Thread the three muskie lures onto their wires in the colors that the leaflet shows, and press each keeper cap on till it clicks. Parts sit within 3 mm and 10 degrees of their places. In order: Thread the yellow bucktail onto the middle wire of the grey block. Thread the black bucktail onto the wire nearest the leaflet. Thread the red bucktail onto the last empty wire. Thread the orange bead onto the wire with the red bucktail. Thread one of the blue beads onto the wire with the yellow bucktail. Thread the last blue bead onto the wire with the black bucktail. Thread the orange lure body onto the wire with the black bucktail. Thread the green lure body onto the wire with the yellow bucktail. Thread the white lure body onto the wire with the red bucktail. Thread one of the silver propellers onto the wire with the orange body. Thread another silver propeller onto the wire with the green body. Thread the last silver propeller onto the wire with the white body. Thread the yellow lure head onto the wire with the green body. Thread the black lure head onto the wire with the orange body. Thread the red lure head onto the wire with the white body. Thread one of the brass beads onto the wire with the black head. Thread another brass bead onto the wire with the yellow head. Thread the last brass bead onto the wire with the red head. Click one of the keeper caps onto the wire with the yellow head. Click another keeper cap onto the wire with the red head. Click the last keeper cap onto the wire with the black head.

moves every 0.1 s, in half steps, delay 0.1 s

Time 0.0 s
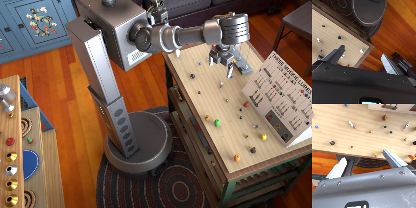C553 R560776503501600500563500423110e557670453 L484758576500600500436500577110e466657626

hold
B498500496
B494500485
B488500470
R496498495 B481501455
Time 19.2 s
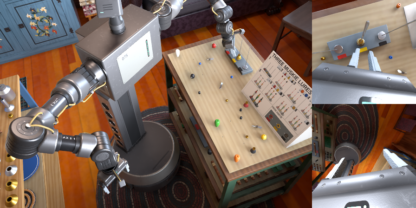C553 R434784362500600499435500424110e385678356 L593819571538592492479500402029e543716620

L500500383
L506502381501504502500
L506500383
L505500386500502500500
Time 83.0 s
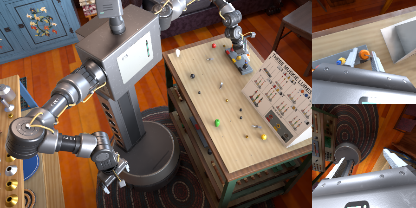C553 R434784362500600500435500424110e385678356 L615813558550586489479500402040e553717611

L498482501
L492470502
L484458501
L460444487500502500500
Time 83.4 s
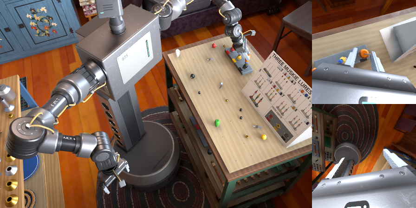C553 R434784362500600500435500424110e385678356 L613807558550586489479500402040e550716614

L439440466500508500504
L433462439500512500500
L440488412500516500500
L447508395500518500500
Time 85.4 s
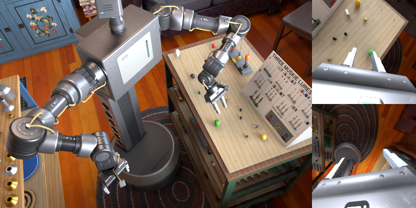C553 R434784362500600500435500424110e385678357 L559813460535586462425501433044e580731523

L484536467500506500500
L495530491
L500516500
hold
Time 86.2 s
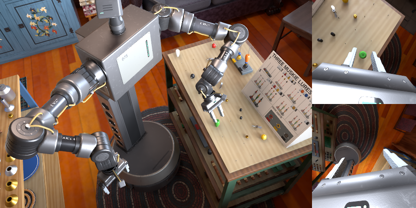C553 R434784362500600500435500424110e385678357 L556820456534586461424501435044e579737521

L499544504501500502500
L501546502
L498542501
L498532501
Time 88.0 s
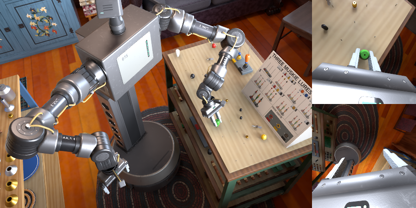C553 R434784362500600500435500424110e385678357 L556830456533586461424500435026e577745525

L502458527
L506454555500498500500e514460533
L512452580500496500500
L518452595500494500500
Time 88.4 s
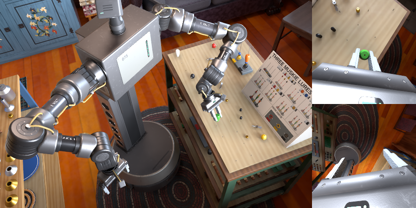C553 R434784362500600500435500424110e385678356 L557822464533586460424499435026e580737533

L524454599500490500500
L532458597502486499500
L536460596502484499500
L540462597500482500500
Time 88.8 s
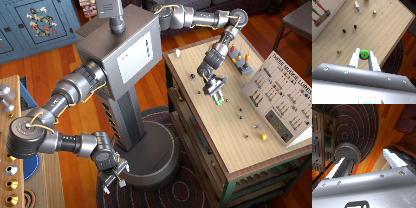C553 R434784362500600500435500424110e385678356 L563812484537586463429500429026e582729552

L544464597500480500500
L546464597500478500500e472458615
L544464597500478500500
L544464595500478500500
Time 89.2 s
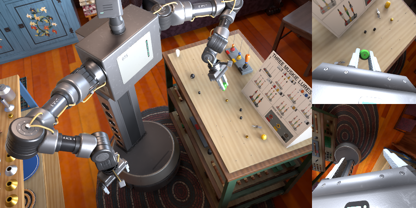C553 R434784362500600500435500424110e385678356 L573803507542585469442499418026e576721578

L544464595502478501500
L546462595500478500500
L546464597500478500500
L546464597500478500500
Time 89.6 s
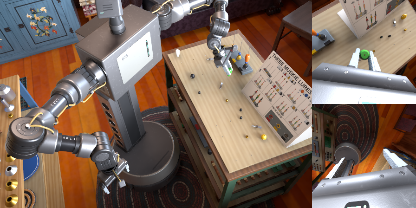C553 R434784362500600500435500424110e385678356 L582797524545586476454499411026e563717601

L544462597500476500500
L544464595502478499500
L544464595502478499500
L546464597500478500500e434502550
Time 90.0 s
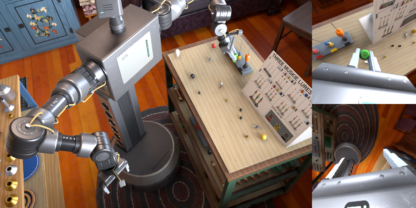C553 R434784362500600500435500424110e385678356 L591789544548586483469499405026e548715616

L544462597500476500500e440510543
L544464597502478499500
L545464593502478499500
L543470592500478500500
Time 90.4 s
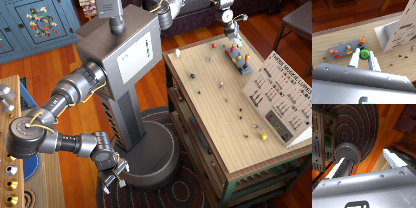C553 R434784362500600500435500424110e385678356 L601781564550586491484499401026e537716623

L538476584499480498500e469490516
L524502558502488499500
L513524528502494499500
L504526507
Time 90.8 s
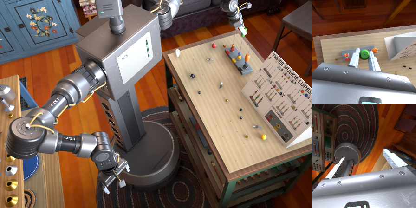C553 R434784362500600500435500424110e385678356 L608780579551586497496499400026e533715626

L500514500
hold
hold
L500500500
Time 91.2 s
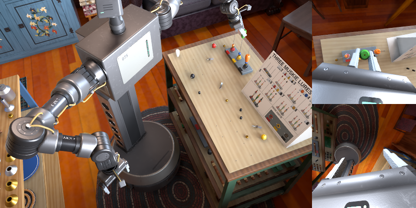C553 R434784362500600500435500424110e385678356 L608782579551586498496500400026e533715626

hold
hold
L499502498
L499504498
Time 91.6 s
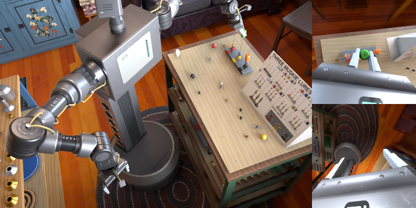C553 R434784362500600500435500424110e385678356 L608782579551586498496500400026e533715626

L500508500
L500510500
L500510500
L500508500
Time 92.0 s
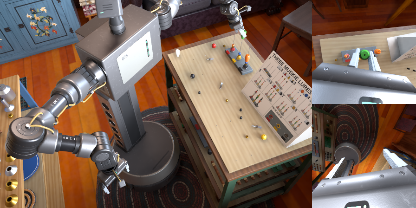C553 R434784362500600500435500424110e385678356 L608784579551586498496500400026e533715625

hold
hold
hold
L500516500
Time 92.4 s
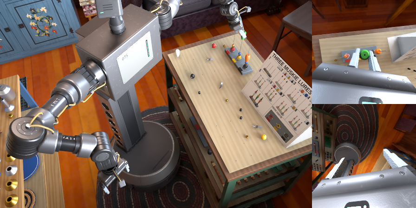C553 R434784362500600500435500424110e385678356 L608785579551586498496500400026e533715625

L500538500
L500564500
L500580500
L500588500e515512489
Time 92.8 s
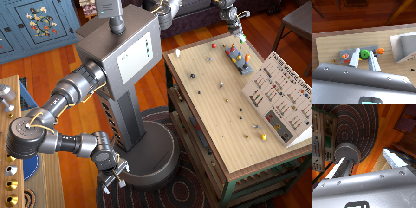C553 R434784362500600500435500424110e385678356 L608796579551586498496500400026e535715625

L500584500
L500566500
L498546501
L498526501
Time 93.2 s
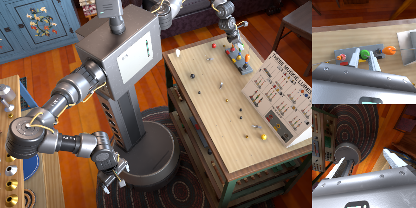C553 R434784362500600500435500424110e385678356 L608811579551586498496500400026e539717622

L499514498500500500515
hold
L500502500
hold
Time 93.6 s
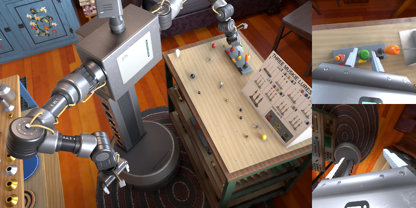C553 R434784362500600500435500424110e385678356 L608813579551586498496500400041e540717621

hold
hold
L500492500
L498484501
L494470502499498498500
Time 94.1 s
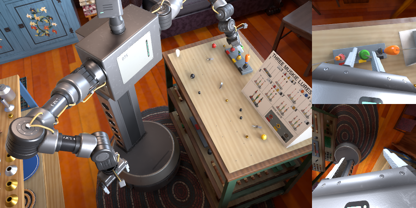C553 R434784362500600500435500424110e385678356 L608811579551586498496500400041e539717622

L485458505500492500500
L466450511500480500500
L447450518499468502504
L442464528501462502500e477500513
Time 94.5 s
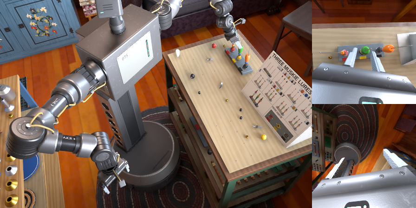C553 R434784362500600500435500424110e385678356 L600801582550586506513499401041e533716625

L442482536500460500500
L446502542502460499500
L444512544502460499500
L449518545500460500500
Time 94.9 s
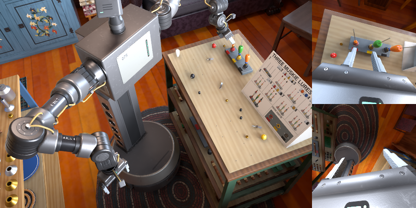C553 R434784362500600500435500424110e385678356 L590800589548586518537499407045e530715627

L447522545500460500500
L447526545502460499500
L449530545502460499500e513502494
L451532544502460499500e515506493
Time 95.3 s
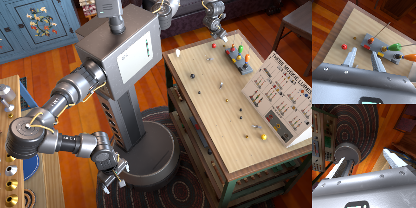C553 R434784362500600500435500424110e385678356 L579806599541585532562499421045e531714626

L450534542500460500500
L448532541501460502500
L443532538502460501500
L439530533502460499500e537494483
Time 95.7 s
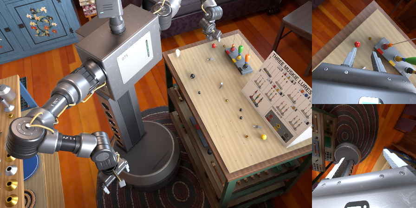C553 R434784362500600500435500424110e385678356 L568812607531585542581500442045e535714624

L438530531502460499500
L437526526501460502500
L436522522501460502500
L430518517500460500500
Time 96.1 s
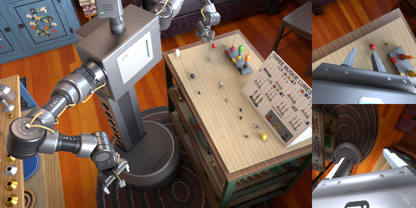C553 R434784362500600500435500424110e385678356 L555818613517585550595500468045e541714621

L431514513502460499500e532506480
L427510508502460501500e529508479
L425506502502460501500e528510481
L426500497502460499500
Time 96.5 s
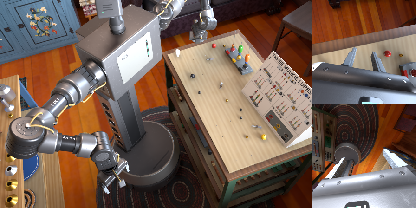C553 R434784362500600500435500424110e385678356 L540820615503584554600500495045e546716617

L425496494502460501500
L429490488501460502500
L433486485501460502500
L437480484502460501500
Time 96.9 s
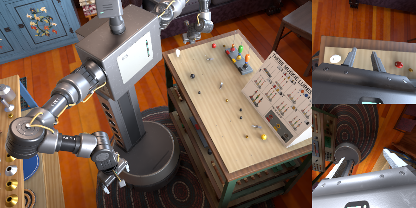C553 R434784362500600500435500424110e385678356 L525818613487584553597500524045e548716616

L439476479502460501500
L444476473503460503500
L446478468506462505500
L455488463507464504500
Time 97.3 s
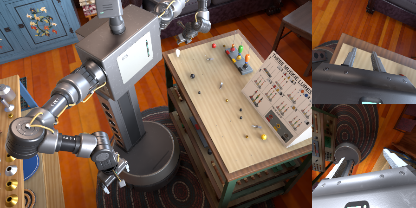C553 R434784362500600500435500424110e385678356 L513814608471582550586500550045e548717615

L466500462508468506500
L479520471504476505500
L489532485501488504500
L496526495501496502500
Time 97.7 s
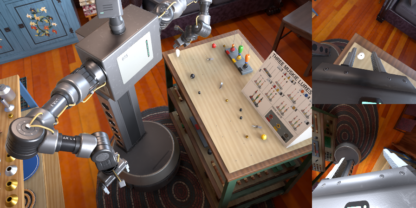C553 R434784362500600500435500424110e385678356 L508817602461579547577500564045e553722611

L499516498
L500506500
hold
hold
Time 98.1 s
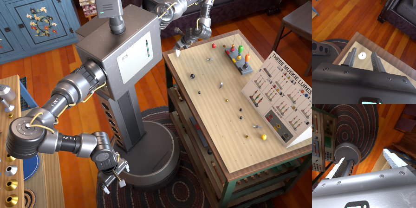C553 R434784362500600500435500424110e385678356 L508819602460579547576500564045e554723609

L499514502
L497528505
L497542505
L500548500
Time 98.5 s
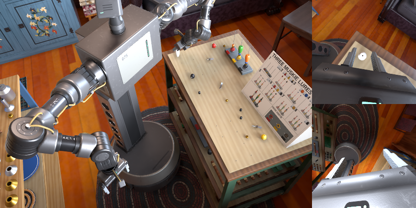C553 R434784362500600500435500424110e385678356 L508824603460579547577500564045e556726607

L500542500
L500532500
L500520500
L500512500499498498500
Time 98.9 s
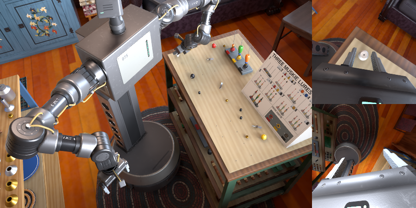C553 R434784362500600500435500424110e385678356 L508831603460579547576500564045e558731604

hold
hold
hold
L500500500500500500478
hold
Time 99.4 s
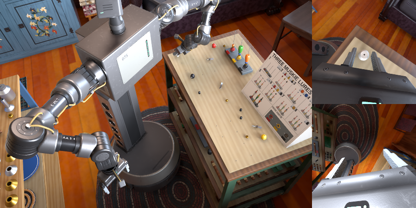C553 R434784362500600500435500424110e385678356 L508832603460579547576500565043e558731604

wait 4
L500500500500500500496
hold
hold
L500488500
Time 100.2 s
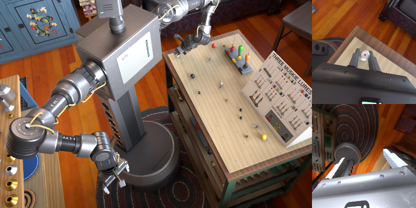C553 R434784362500600500435500424110e385678356 L508832603460579547576500565026e558731604

L500476500
L503462503500504500500
L509450508499508498500
L523438520497518497500
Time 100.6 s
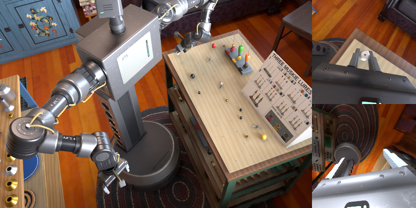C553 R434784362500600500435500424110e385678356 L508824604462579547578500563026e556726608

L540432534493528496500
L550440541492534494500
L556450546492538494500
L562458544494538495500e451436532
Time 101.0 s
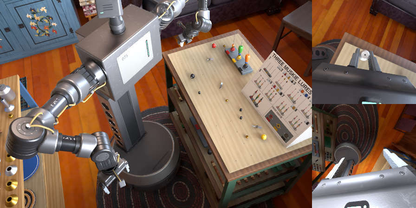C553 R434784362500600500435500424110e385678356 L518812611475583549590500544026e544712618

L567460540495538497500e459430523
L569460533495538497500e466434512
L570460525495538497500e471438507
L573458520498538499500e479442500
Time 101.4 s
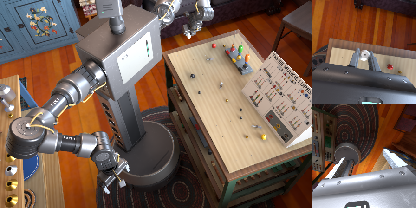C553 R434784362500600500435500424110e385678356 L534803618492586551599500515026e537698622

L574458515499538498500e488446493
L576456508499540498500e489446491
L574454503502540499500e496446487
L574452496502538499500
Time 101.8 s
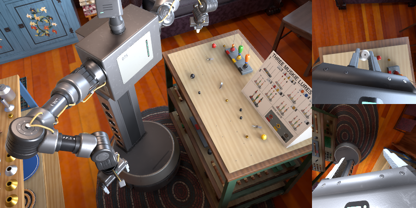C553 R434784362500600500435500424110e385678356 L548794620505586551600500490026e535687620

L573452492502538499500
L574452488503538497500e489466493
L574450484503538497500e496464487
L573450478506538498500
